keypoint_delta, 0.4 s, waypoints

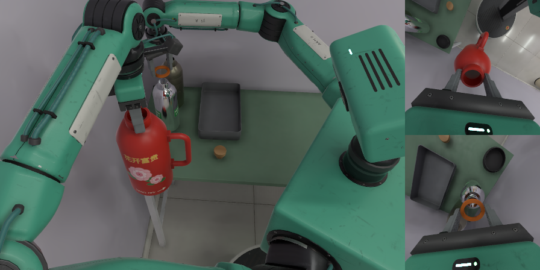R -147 668 858, 0 100 0, -83 0 -56, 57. L -137 457 435, 0 100 0, 24 0 -97, 53. Base. Camera 957, -1 77 64, 100 1 0

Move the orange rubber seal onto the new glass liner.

R501528499497500497504500502 L500499500497501512503501487 B500500500
